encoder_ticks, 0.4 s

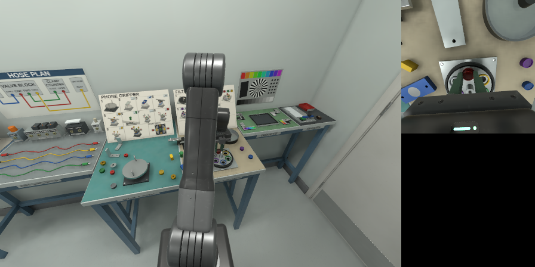R joints 11 41 87 0 51 -19, 535 -160 42, 0 0 -100, 13 -99 0, 24. Torso joints 446. Base. Camera -82 -7 648, 79 -6 -62, -8 -100 0
2174,2518,3041,2048,2634,1834,24,446,0,0,2048

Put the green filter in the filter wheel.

2175,2499,3035,2048,2659,1833,39,446,0,0,2048
